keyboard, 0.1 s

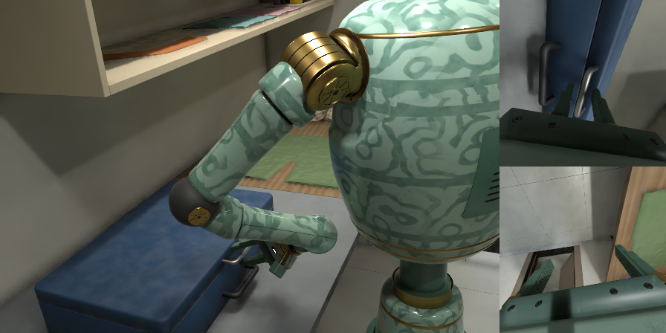R 496 565 1397, 15 91 39, -94 0 34, 110. L -73 629 959, -81 43 39, -39 -90 17, 32. Base. Camera 748, -3 39 92, 100 9 0

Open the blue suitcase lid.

-
